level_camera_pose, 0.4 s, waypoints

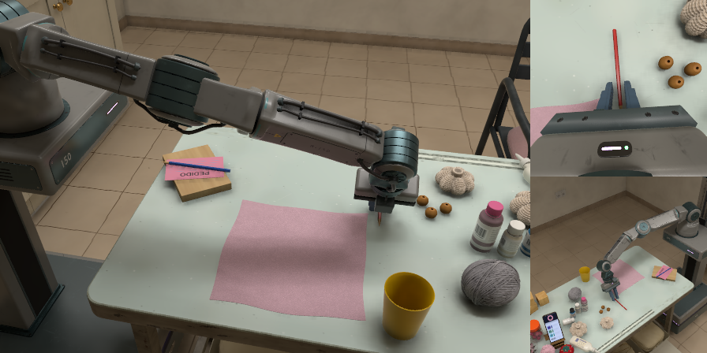R 233 658 750, 10 88 46, 98 -1 -20, 20. Camera 673, 0 61 79, 100 0 0
R558665438510588546598499480020

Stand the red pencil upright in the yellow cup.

R558664438511588546598499480000
